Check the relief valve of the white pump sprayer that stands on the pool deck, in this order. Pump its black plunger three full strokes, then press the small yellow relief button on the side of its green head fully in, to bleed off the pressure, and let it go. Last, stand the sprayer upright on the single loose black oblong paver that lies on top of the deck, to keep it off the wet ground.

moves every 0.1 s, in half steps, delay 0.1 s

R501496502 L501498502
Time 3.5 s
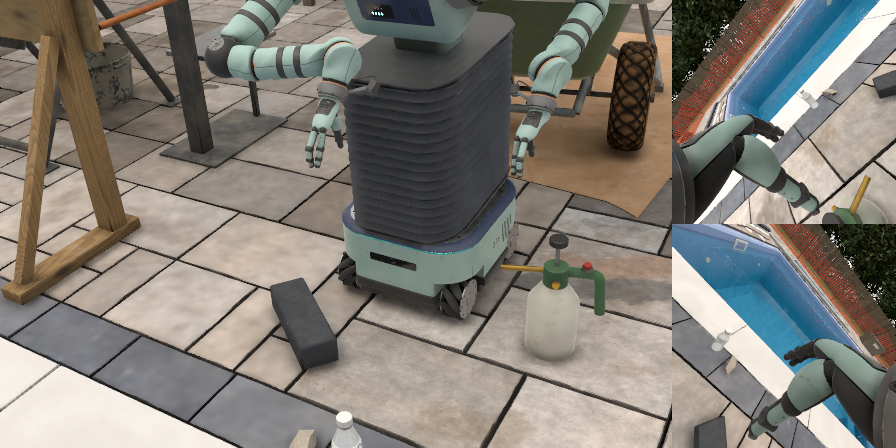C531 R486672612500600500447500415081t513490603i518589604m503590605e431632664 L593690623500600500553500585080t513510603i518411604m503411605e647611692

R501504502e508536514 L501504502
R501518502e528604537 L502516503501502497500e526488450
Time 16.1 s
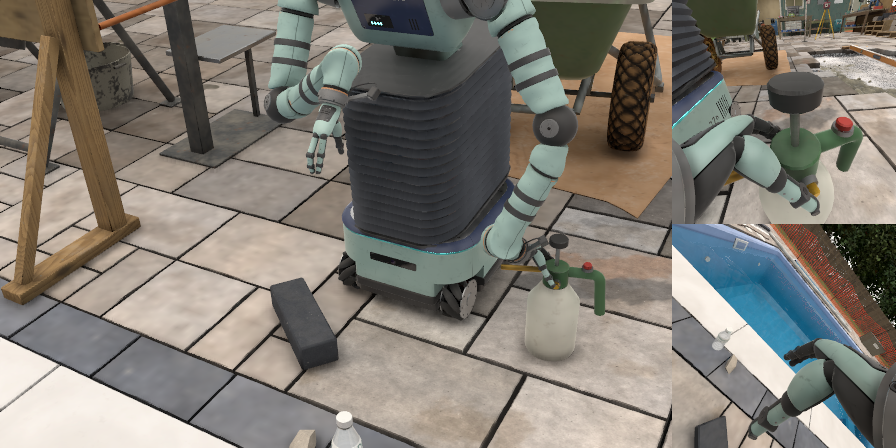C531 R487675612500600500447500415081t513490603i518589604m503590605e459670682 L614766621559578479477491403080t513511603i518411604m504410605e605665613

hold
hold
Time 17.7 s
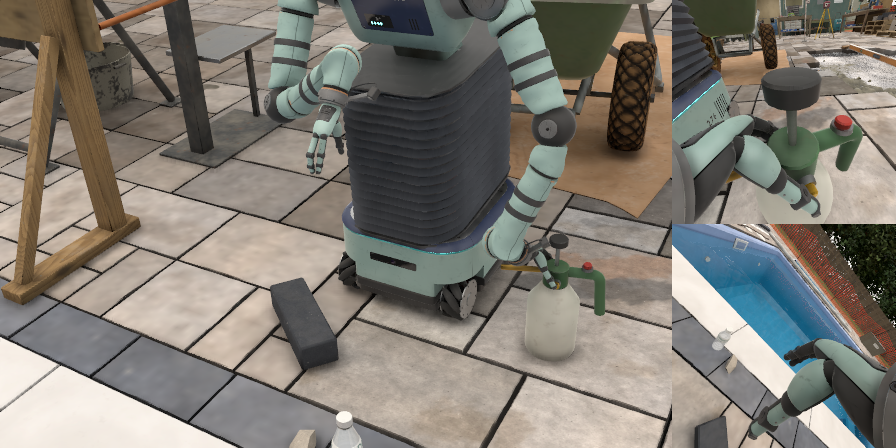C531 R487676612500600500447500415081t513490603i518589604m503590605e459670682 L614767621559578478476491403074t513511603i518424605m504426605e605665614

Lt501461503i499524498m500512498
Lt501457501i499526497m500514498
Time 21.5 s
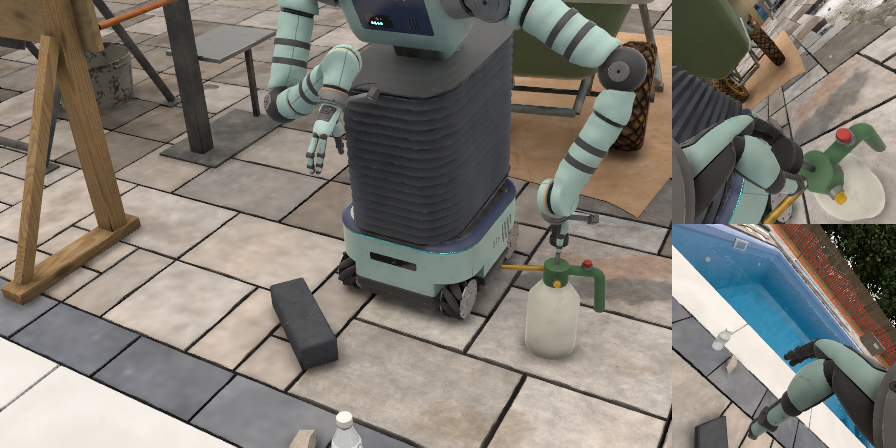C531 R487676612500600500447500415081t513490603i518589604m503590605e459670682 L616745623500600499477500403046t513489605i518430605m504431605e635635608

hold
Lt500498500i500503500m500503500
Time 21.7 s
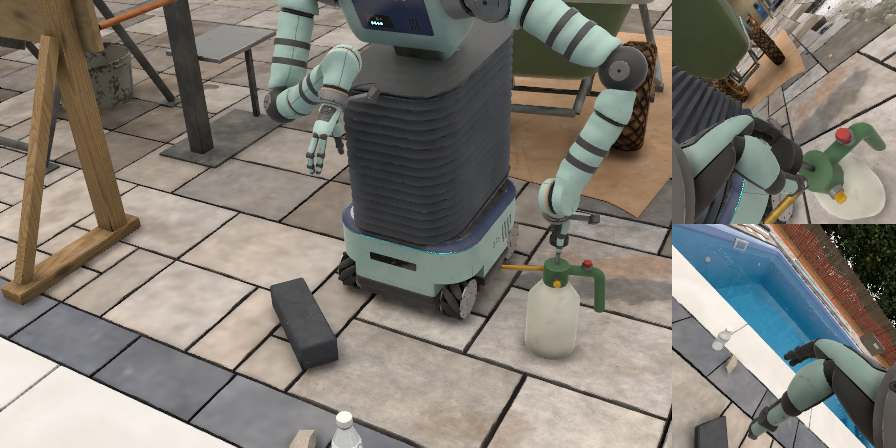C531 R487676612500600500447500415081t513490603i518589604m503590605e459670682 L616745623500600499477499403046t513490604i518431605m504432605e636634608

Lt500495500i500505500m500505500
Li500505500
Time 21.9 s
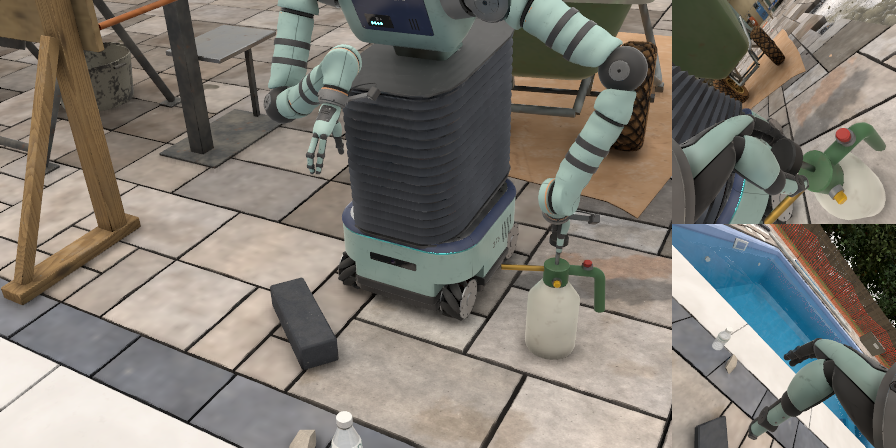C531 R487676612500600500447500415081t513490603i518589604m503590605e459670682 L616745623500600499477499403042t513489605i518434605m504434605e636634608

Lt500495500i500505500m500505500
Lt500501500i500505500m500505500
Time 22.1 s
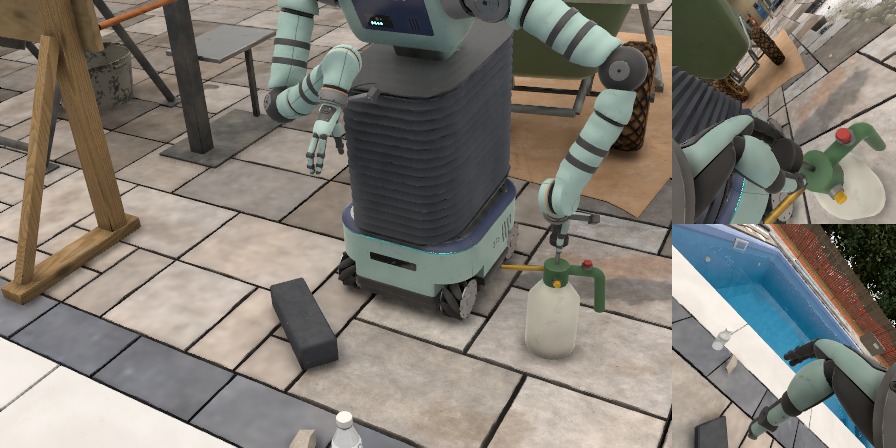C531 R487676612500600500447500415081t513490603i518589604m503590605e459670682 L616745623500600499477499403038t513487605i518436605m504437605e636634608

Li500499500
Lt500499500i500501500m499500500
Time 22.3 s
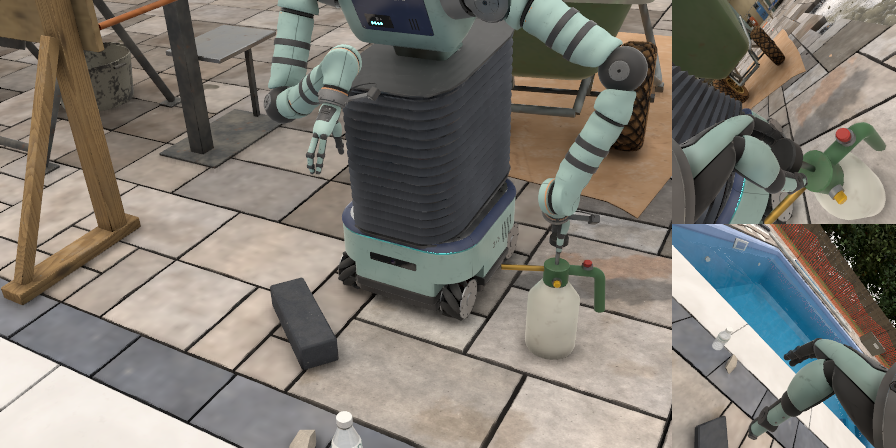C531 R487676612500600500447500415081t513490603i518589604m503590605e459670682 L616745623500600499477499403037t513488605i518437605m504439605e636634608

Lt501483497i500509498m500503499
Lt502470492i500519495m500508497
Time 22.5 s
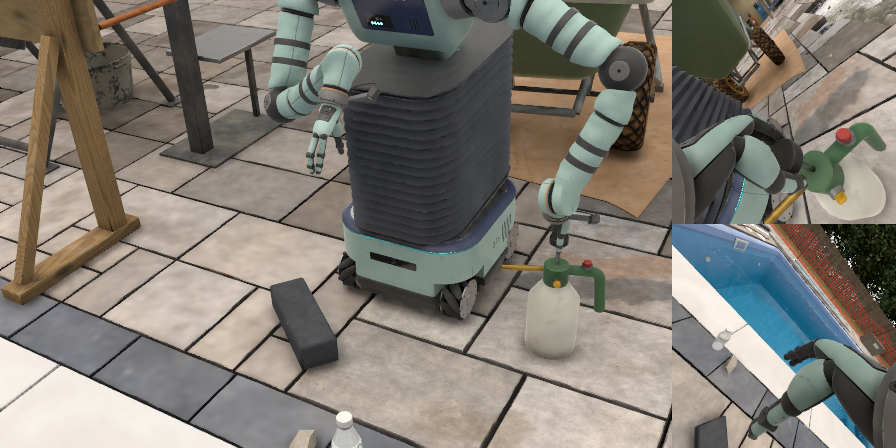C531 R487676612500600500447500415081t513490603i518589604m503590605e459670682 L616745623500600499477499403036t513487605i518437605m503439605e636634608

Lt504462486i499525492m501513495
hold
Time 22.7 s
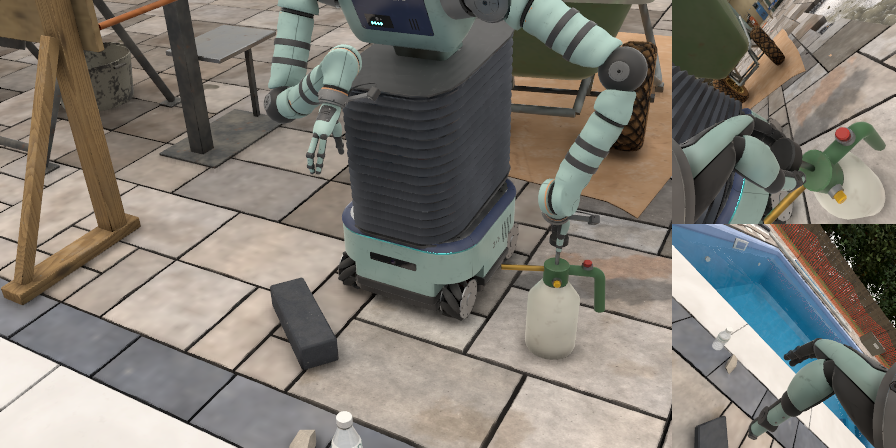C531 R487676612500600500447500415081t513490603i518589604m503590605e459670682 L616745622500600499477499403030t513483604i518439605m504441604e635635608

Lt504464485i499526491m500512496
Lt504465486
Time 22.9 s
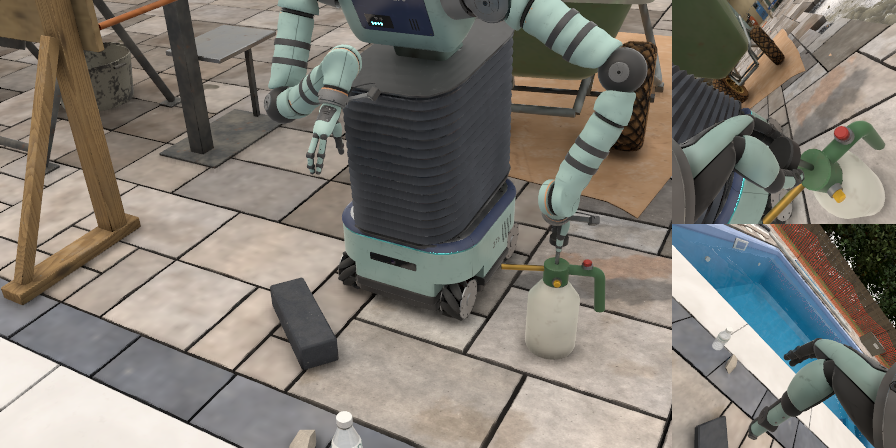C531 R487676612500600500447500415081t513490603i518589604m503590605e459670682 L616746623500600499477499403027t513481603i518440605m504444604e635635608

hold
hold
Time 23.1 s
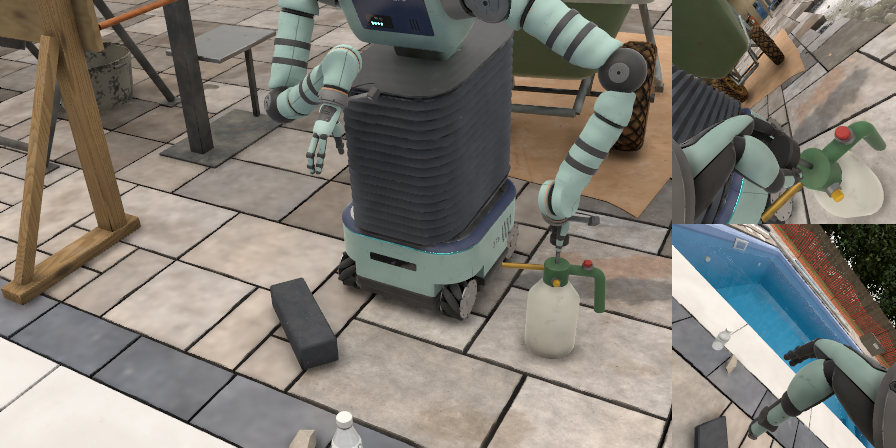C531 R487676612500600500447500415081t513490603i518589604m503590605e459670682 L616746623500600499477499403023t511479603i521441605m503446603e635635608

R483492507 L501474502
R466488513 L499458503503500501500
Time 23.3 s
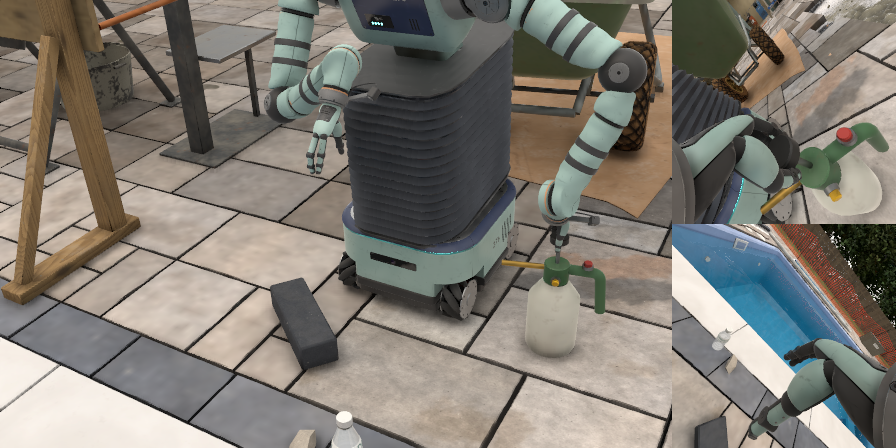C531 R485675613500600500447500415081t513490603i518589604m503590605e458670683 L617745623500600499477499403023t511479603i521441605m503446603e636634608

R448482521 L497446502t506467486i496523492
R433476525e459494524 L491442501
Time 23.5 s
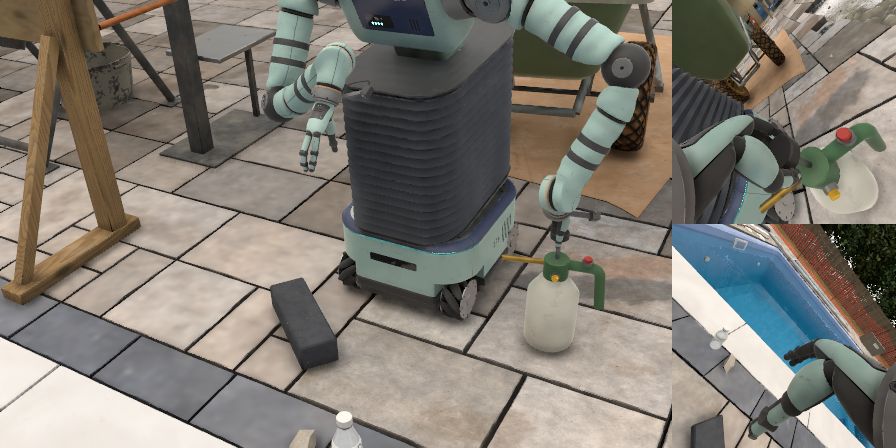C531 R480674615500600500447500415081t513490603i518589604m503590605e455670686 L616741623500600500477500403023t510479603i521441605m503447603e637630607

R427474526e454490524 L478434499499496498500
R427476526e453490527 L463442496499494498500
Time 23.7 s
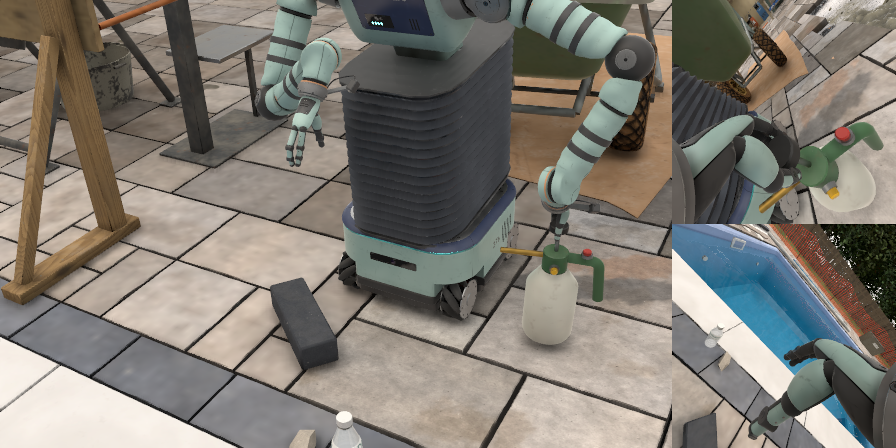C531 R472671617500600500447500415081t513490603i518589604m503590605e450669689 L614735622500600499478499403023t511479603i520441605m503447603e638626606

R427476526e454488529 L450458494502494499500
R427476526e454486529 L442468492500492500500
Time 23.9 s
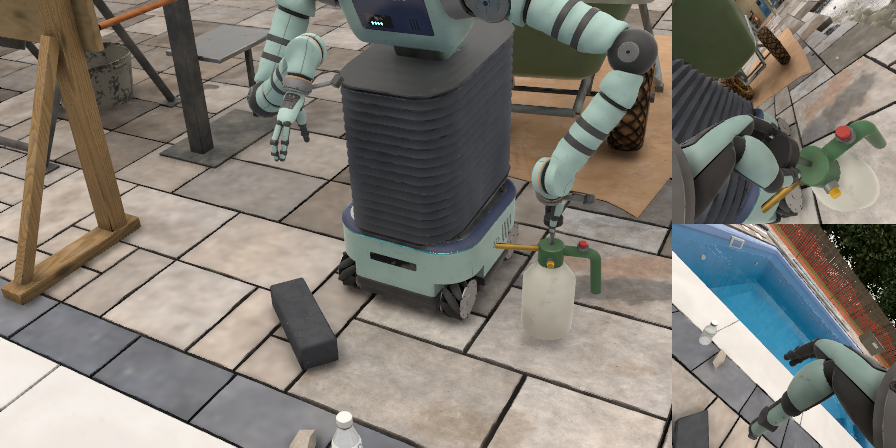C531 R464669620500600500447500415081t513490603i518589604m503590605e445668692 L609731622501600499480499402023t511479603i520441605m503446603e637625604

R427476526e454482529 L429468493500488500500
R427474526e455480531 L413472490500486500500
